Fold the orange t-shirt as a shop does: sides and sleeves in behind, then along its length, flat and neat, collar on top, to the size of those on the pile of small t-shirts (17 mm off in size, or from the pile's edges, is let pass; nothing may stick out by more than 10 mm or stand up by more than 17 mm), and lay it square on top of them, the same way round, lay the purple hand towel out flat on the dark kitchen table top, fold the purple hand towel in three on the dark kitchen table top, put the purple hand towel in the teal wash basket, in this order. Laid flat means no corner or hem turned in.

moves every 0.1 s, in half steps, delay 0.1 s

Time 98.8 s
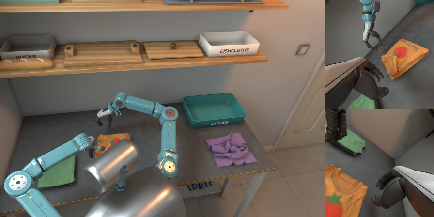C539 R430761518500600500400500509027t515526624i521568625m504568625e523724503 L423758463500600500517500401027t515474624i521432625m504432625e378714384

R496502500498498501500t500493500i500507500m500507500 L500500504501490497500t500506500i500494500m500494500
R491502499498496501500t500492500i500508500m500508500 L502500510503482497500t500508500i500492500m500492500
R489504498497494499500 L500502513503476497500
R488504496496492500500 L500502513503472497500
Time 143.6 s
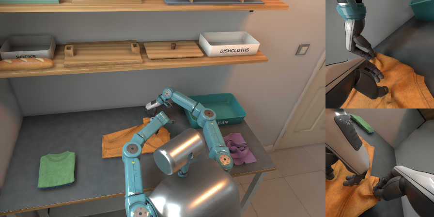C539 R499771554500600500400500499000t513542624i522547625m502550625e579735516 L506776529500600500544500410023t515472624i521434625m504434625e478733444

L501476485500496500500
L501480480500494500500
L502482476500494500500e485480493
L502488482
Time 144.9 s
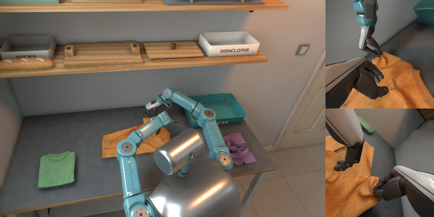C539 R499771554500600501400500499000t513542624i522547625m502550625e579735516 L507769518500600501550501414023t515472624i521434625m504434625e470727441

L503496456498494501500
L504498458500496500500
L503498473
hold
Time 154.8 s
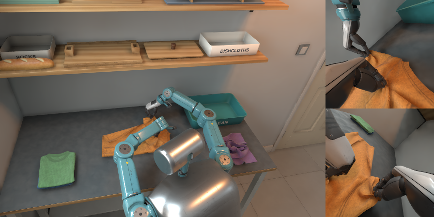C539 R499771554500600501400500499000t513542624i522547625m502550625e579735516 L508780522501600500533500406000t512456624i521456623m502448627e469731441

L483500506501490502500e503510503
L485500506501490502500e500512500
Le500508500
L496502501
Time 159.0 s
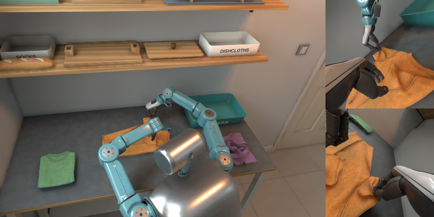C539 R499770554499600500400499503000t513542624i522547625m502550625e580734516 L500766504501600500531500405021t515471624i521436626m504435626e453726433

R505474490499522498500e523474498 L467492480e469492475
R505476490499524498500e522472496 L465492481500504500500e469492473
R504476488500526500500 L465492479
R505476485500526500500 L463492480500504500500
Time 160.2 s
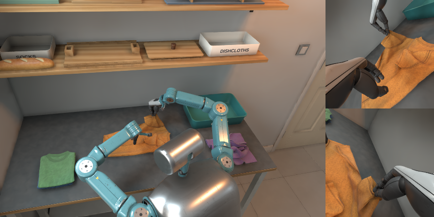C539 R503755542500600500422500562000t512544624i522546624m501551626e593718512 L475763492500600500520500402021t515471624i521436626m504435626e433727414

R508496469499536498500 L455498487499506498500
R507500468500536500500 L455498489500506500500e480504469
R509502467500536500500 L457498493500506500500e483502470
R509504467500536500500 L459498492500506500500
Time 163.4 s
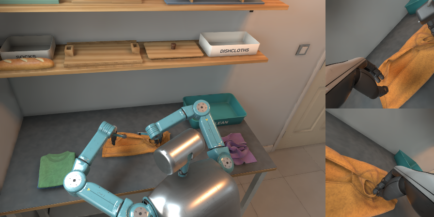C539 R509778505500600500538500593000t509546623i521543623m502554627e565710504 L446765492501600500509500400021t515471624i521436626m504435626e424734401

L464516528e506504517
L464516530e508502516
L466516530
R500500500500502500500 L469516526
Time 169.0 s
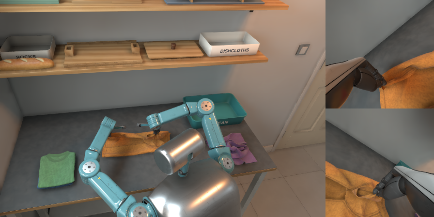C539 R507766515501600502525497597000t509546623i521543623m502554627e570707504 L436776513500600500540500408000t513451622i521457623m503451625e434737418

R494476536508486499500 L488488513500512500500
R492482537508486499500 L487488511500512500500
R492486537506488498500 L488492513502510499500
R491490540504488499500 L490492514504508500500
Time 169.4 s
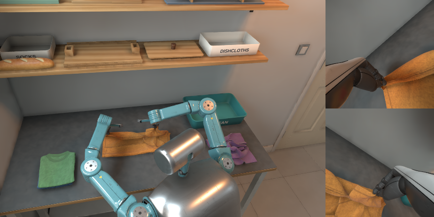C539 R505761523501600508515492599000t509546623i521543623m502554627e573706504 L433774515500600500532500405000t513451622i521457623m503451625e436737420

R492492541504488500500e507500502 L490494514505508502500
R491494540504490500500 L490494512507508502500
R493494539504490500500 L490494512507508502500
R493496539504490500500 L490494514507506502500
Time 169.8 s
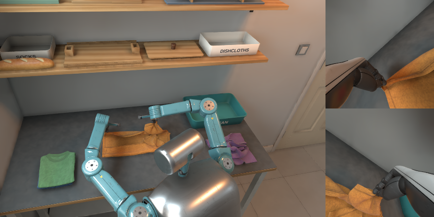C539 R503760532501599511507489599000t509546623i521543623m502554627e574706505 L431772519500600504526504404000t513451622i521457623m503451625e437737421

R494498536504492500500 L495496515505506502500
R493498534504492500500 L494498513505506502500
R494498525 L495500510504506500500
R498500511500496500500
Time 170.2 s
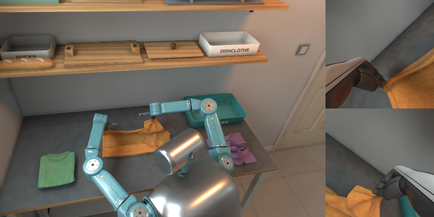C539 R501759540500599513501487599000t509547623i521543623m502554627e575708506 L429772522499600509521509403000t513451622i521457623m503451625e438738423

R499500503500498500500
R500500500
hold
hold
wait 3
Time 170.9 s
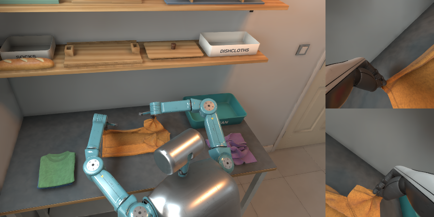C539 R501759540500599513500487599000t509547623i521543623m502554627e575709506 L429772522499600509521509403000t513451622i521457623m503451625e438738423

R500500511502496499500
R497500520502490499500 L499500503
R497502527503486501500 L499502503503500501500
R498502529503486501500 L500502504
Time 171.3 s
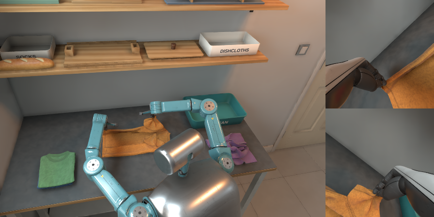C539 R501759543500599514495486599000t509547623i521543623m502554627e575709507 L429772522499600509521509403000t513451622i521457623m503451625e438738423

R497500531503486501500 L497502503
R495500532503484501500e512504504 L500502504502500499500
R497504533504484500500 L500504504
R498506530504484500500 L499502503503500501500
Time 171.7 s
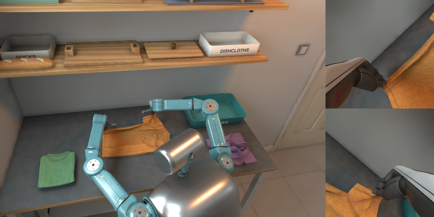C539 R500759551497599517483483597000t509547623i521542623m502554627e579711508 L429772523499599511521511403000t513451622i521457623m503451625e438739423

R498512530503484501500 L500502504503500501500
R498516529503486501500 L498502505503500501500
R497520527503486501500
R496522525503488501500 L499502503502500499500
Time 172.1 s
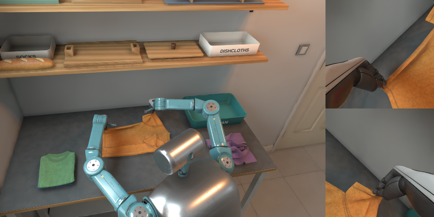C539 R499763557495598518473482594000t509547623i521542623m502554627e581715511 L428773524498599512521513403000t513451622i521457623m503451625e438739423

R498522522503488501500 L500502504502500499500
R500522517503490501500 L499502503503500501500
R500514511503494501500
R499504503
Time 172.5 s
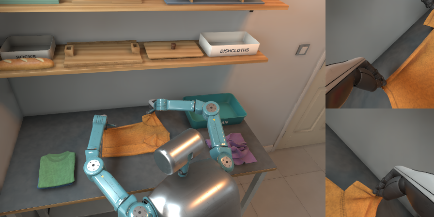C539 R499767561493598519467480592000t509547623i521542623m502554627e582718512 L428773525497599514521514403000t513451622i521457623m503451625e438740423

hold
hold
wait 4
R502490493500504500500
R503480486502508499500 L500498500497500499500
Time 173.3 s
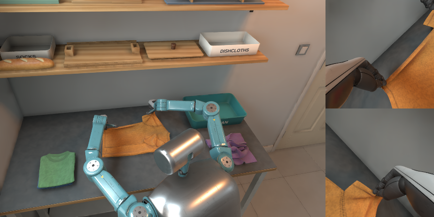C539 R499767561493598519467480592000t509547623i521542623m502554627e582718512 L428773525497599514521514403000t513451622i521457623m503451625e438740423

R501476480502508499500 L499496498
R501476480502510499500e498480490 L501496497
R502476478501510502500e496476489 L500498496e495492498
R504476475503510501500 L499496496497500499500
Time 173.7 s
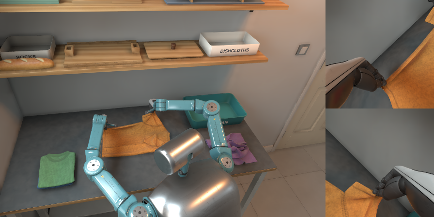C539 R499761556494598521474478594000t509547623i521542623m502554627e581714510 L428773524498599513521513403000t513451622i521457623m503451625e438739423

R506478475502512499500 L500494496
R504484471502512499500 L502498495497502499500
R503486469502512499500 L498500494
R506484464502514499500 L500496494498500501500
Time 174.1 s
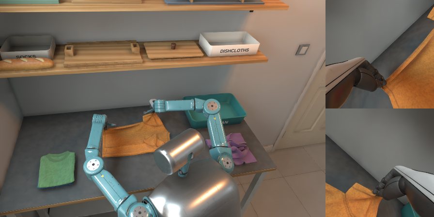C539 R501757550496597523483476596000t509547623i521542623m502554627e580710508 L428772523499599511520511403000t513451622i521457623m503451625e438738423

R507486461502514499500 L502496493498500501500
R506488459503514501500 L501496491497502499500
R506488457503512501500 L500496489497502499500
R507492455502512499500 L500498489496500500500
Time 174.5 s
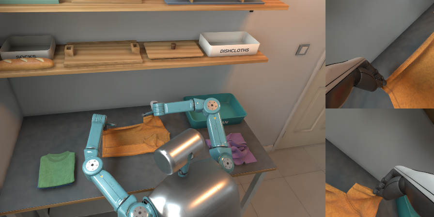C539 R502754541498597525492475596000t509547623i521542623m502554627e579707506 L428771521499600509520509402000t513451622i521457623m503451625e437737422

R507496455502514499500e484480485 L502500489
R507502455502514499500 L501500487
R508508452502514499500 L501502485498502501500
R507512450502514499500 L503504484496502500500
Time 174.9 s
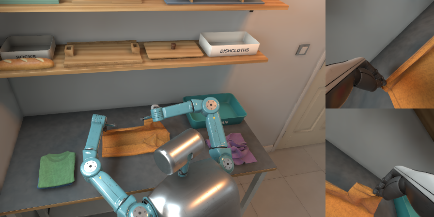C539 R504755531500596527502473596000t509547623i521542623m502554627e575704504 L428771518499600508519508402000t513451622i521457623m503451625e435737420

R508518452502514499500 L502508482
R509522454502512499500 L500508483497500499500
R507524457502512499500 L503510484
R506526459502512499500 L503510484497500499500
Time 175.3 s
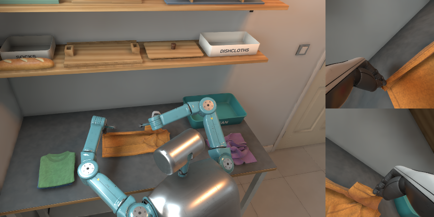C539 R506759521503596529511471595000t509547623i521542623m502554627e571704502 L429773515499600505519505402000t513451622i521457623m503451625e433738417

R504528464502512499500t510530484e470496488 L503510484497502499500
R503530469502512499500e466494483 L503512484497502499500
R505534473501512497500e469488479 L503514486497500499500
R504538475501510497500 L501516487496500500500
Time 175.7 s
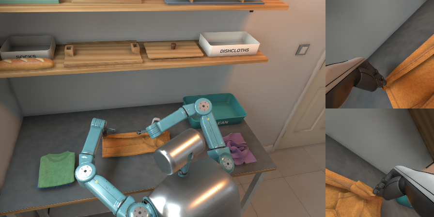C539 R507764515506595530518470593000t509547623i521542623m502554627e566703500 L430775511500600504518504402000t513451622i521457623m503451625e431739415

R503536480502510499500 L500514489
R502534482502510499500 L501514491
R500530487502510499500 L502514493497500499500
R499526492502510499500 L502512493
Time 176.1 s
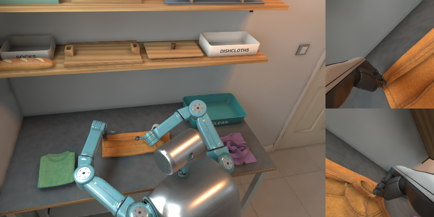C539 R508773511509595531526468591000t509547623i521542623m502554627e558705498 L430779509500600502518502402000t513451622i521457623m503451625e430741413

R500522494502508499500 L500512496498502501500
R498520494502506499500 L501512497498502501500
R497518497502506499500 L499510498
R497516499500506500500 L500510500
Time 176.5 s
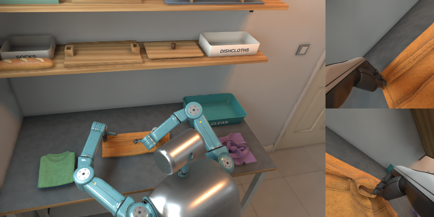C539 R507777510511594532530466589000t509547623i521542623m502554628e554708497 L430781508500600501518500402000t513451622i521457623m503451625e429742412

R497508499500504500500 L500506500
hold
R500500500
hold
hold
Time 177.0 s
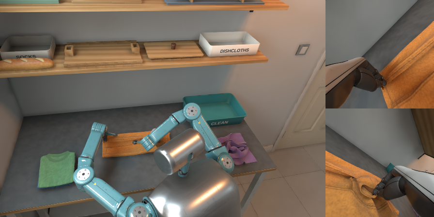C539 R507778509511594532532466589000t509547623i521542623m502554628e553709497 L430782508500600501518500402000t513451622i521457623m503451625e429742412

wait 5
R499502498496500501500t510527486i498486492m503484492 L500502500t506476487i497515491m502510494
R499504496492500503500t508511494i500501500m503494495 Lt504492496i499502498m501501498
R498504494491500503500t506491501i501515503m502505498 Lt502512501i501487502m499492499
R498504494491502503500t506482502i501519503m501510498 L499502498t501521503i500485501m498487500
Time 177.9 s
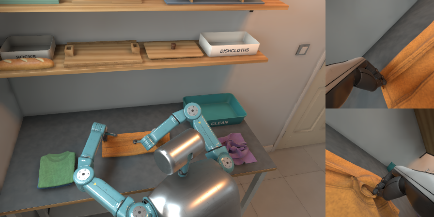C539 R507779508510596528532471590000t509547621i521543622m503558627e554710498 L430782508500600501518500402000t514450621i521454623m504448625e429742412

R497504491491502503500t507479503i500524503m501508498 L500502496t502525504i501485502m500486501
R495502487492500503500t509480503i499522501 L500500496t504520504i501482504
R494500485492500503500t502494501i500508500m501502500e501494497 L500498496t501507501i499491502m500497500
R494500483491500503500t500501500i500500501m500499500 L502498493i499495501
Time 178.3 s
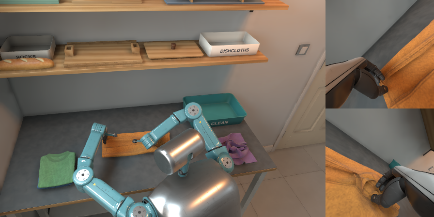C539 R506779506508597522533476591026t516526624i520568625m504566625e554710499 L430782507500600501518500402020t515472624i522438625m504435626e429742411

R493500481491500503500t499503500m500499500 L501498491i499497500
R492500479492500503500i500497500 L501498491
R492500479494500502500 L501496491
R492500479 L503494490i500501500
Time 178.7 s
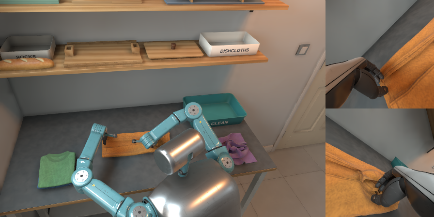C539 R505779502506598516533482593022t516528625i521565626m504565625e554710498 L431781506500600500518500402022t515472624i521435625m504435626e428742410

R492498479 L502490493
R492494479 L502486493
R492486484 L502478495
R496478489 L500472496
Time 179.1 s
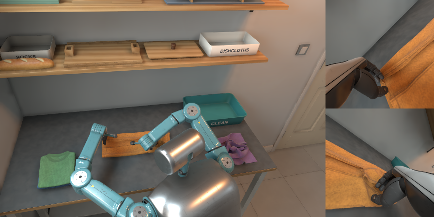C539 R503779497506599516533483593021t516528625i521565625m504565625e552709497 L431779504500600501518501402021t515472624i521436625m504435625e427741408

R498466494e504470482 L500466496
R499460496e507456474 L499464498e502476499
R499472498e506470481 L499476498
hold
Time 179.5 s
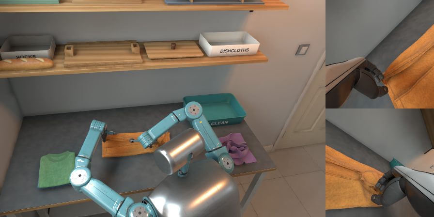C539 R502771496506599516534483593021t516528625i521565625m504565625e552704493 L431772503500600501518501402021t515472624i521436625m504435626e427738408

hold
hold
hold
hold
